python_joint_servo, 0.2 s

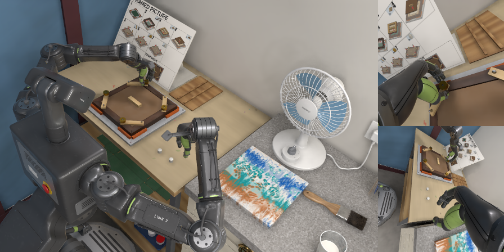R joints 100 76 -61 122 119 -84 -6, 332 -238 196, 0 -1 -100, 49 87 0, 31, tips 15 24 124, 23 70 125, 6 70 125, -10 41 66, -21 39 59. L joints 94 47 -86 94 60 -79 64, 587 244 63, 0 -1 -100, -97 -25 0, 29, tips 16 -25 125, 24 -68 125, 7 -68 125, -10 -39 65, -21 -39 59. Torso joints 269. Base. Camera -357 -825 1191, 55 46 -70, 70 -71 8
right.servo_j([1.747, 1.325, -1.056, 2.122, 2.083, -1.475, -0.105])
right.gripper.move(0.031)
right.move_thumb(0.015, 0.024, 0.124)
right.move_index(0.023, 0.070, 0.125)
right.move_middle(0.006, 0.070, 0.125)
right.move_ring(-0.010, 0.041, 0.066)
right.move_little(-0.021, 0.039, 0.059)
left.servo_j([1.634, 0.816, -1.497, 1.647, 1.055, -1.380, 1.110])
left.gripper.move(0.029)
left.move_thumb(0.016, -0.025, 0.125)
left.move_index(0.024, -0.068, 0.125)
left.move_middle(0.007, -0.068, 0.125)
left.move_ring(-0.010, -0.039, 0.065)
left.move_little(-0.021, -0.039, 0.059)
torso.move(0.269)
base.move(0.000, 0.000, 0.000)

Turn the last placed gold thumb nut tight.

right.servo_j([1.750, 1.323, -1.055, 2.120, 2.084, -1.476, -0.103])
right.move_index(0.024, 0.070, 0.125)
right.move_middle(0.006, 0.070, 0.126)
right.move_little(-0.022, 0.039, 0.059)
left.servo_j([1.674, 0.678, -1.555, 1.564, 1.005, -1.650, 1.555])
left.gripper.move(0.027)
left.move_thumb(0.015, -0.027, 0.124)
left.move_index(0.024, -0.066, 0.125)
left.move_middle(0.007, -0.066, 0.125)
left.move_ring(-0.010, -0.040, 0.066)
